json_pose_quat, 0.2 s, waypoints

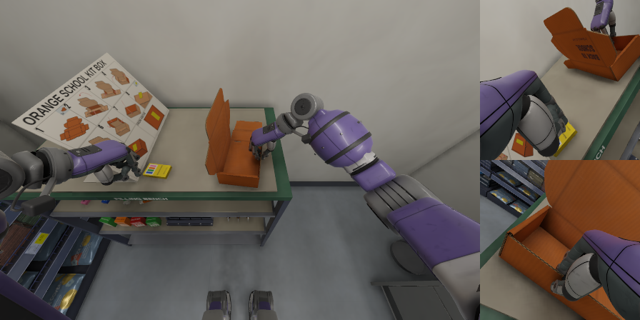R 487 -73 940, 0 0 -100, 6 100 0, 0, tips 15 39 124, 20 52 125, 4 52 124, -13 50 121. L 353 272 1033, 15 -8 -98, -87 47 -17, 0, tips 22 -44 81, 17 -48 125, 6 -44 75, -10 -40 66. Base. Head 0 52. Camera 124 0 1384, 62 0 -79, 0 -100 0
{"right": {"position": [0.487, -0.073, 0.940], "rotation": [0.000, -0.030, -1.000, 0.000], "gripper": 0.000, "thumb": [0.015, 0.039, 0.124], "index": [0.020, 0.052, 0.125], "middle": [0.004, 0.052, 0.124], "ring": [-0.013, 0.050, 0.121]}, "left": {"position": [0.353, 0.272, 1.033], "rotation": [0.044, -0.509, 0.856, -0.075], "gripper": 0.000, "thumb": [0.022, -0.044, 0.081], "index": [0.017, -0.048, 0.125], "middle": [0.006, -0.044, 0.075], "ring": [-0.010, -0.040, 0.066]}, "base": [0.000, 0.000, 0.000], "head": [0.001, 0.907]}

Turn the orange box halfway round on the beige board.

{"right": {"position": [0.472, -0.056, 0.940], "rotation": [0.000, -0.193, -0.981, 0.000], "thumb": [0.017, 0.058, 0.116], "index": [0.020, 0.042, 0.120], "middle": [0.005, 0.048, 0.122], "ring": [-0.012, 0.048, 0.120]}, "left": {"rotation": [0.044, -0.508, 0.857, -0.076]}, "head": [0.003, 0.905]}
